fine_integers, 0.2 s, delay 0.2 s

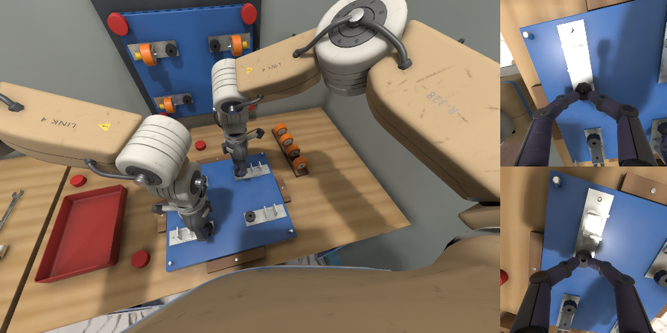R 431 -66 65, 0 0 -100, -98 -21 0, 12, tips 0 -14 146, 0 14 147. L 271 60 65, 0 -1 -100, 99 -15 0, 12, tips 0 15 146, 0 -14 147. Base. Camera 92 -18 555, 56 -14 -81, -25 -97 0
43098,-6557,6549,24427,-19712,45,1205,0,-1435,14626,0,1430,14670,27112,5981,6503,23784,20461,-84,1203,0,1480,14577,0,-1383,14663,0,0,0

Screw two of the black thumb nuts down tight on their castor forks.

43092,-6558,6504,30803,-6000,21,1166,0,-1430,14557,0,1401,14675,27151,5913,6443,11516,29196,-16,1240,0,1486,14575,0,-1353,14647,0,1,1
